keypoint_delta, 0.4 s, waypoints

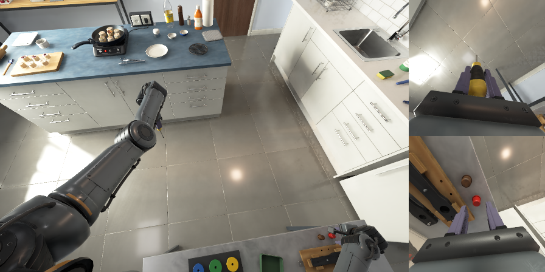R 639 902 -37, 15 99 -1, 10 0 99, 42. L -270 770 513, 1 100 -2, 70 -2 -71, 30. Base. Camera 962, 0 87 50, 100 0 0

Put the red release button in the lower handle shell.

R500531501498501499501501499 L500499500479501522521500479 B500500500
